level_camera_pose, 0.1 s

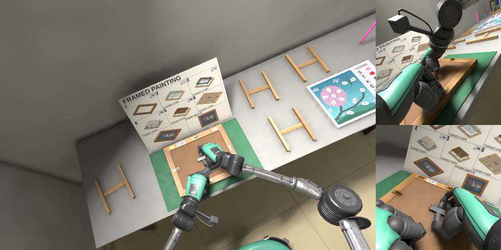R -86 991 261, -39 91 -10, -40 -7 91, 4, tips 19 34 104, 18 61 108, 6 45 62, -10 43 56, -22 42 51. L -64 973 173, 27 88 39, -15 44 -89, 0, tips 21 -44 80, 20 -35 118, 6 -44 74, -10 -40 67, -22 -38 60. Base. Camera 1009, -14 91 39, 99 15 0
R479748315461591490460493591004t500500500i500500500m500500500r500500500l500500500 L484743293527588539485544411000t500500500i500500500m500500500r500500500l500500500 B500500500

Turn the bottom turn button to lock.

R479753315462592488460496592000t501515492i504480489l501500500 L487744295527588539485544411000t500500499i497484507l500500501
